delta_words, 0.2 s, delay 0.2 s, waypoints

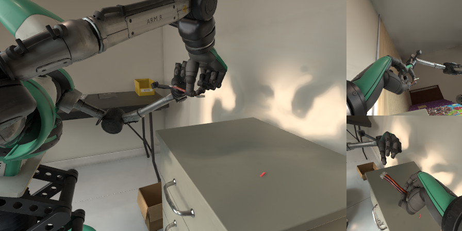R 55 110 501, -15 98 9, 58 1 81, 4, tips 18 33 106, 18 60 108, 7 45 63, -10 43 56, -22 42 51. L 14 83 619, -8 13 -99, -22 97 14, 30, tips 15 -24 124, 24 -69 125, 6 -69 125, -10 -40 66, -21 -39 60. Camera 263, 0 30 95, 100 2 0

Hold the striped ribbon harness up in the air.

R right 1 down 1 near 1 tipaway 0 close 4t499505497i502491495m500499501r500499500l500500500 L left 6 down 2 near 40 tipnear 3 cw 4 tipright 4 close 1t500500500i500502500m500501500r501500500l500500500
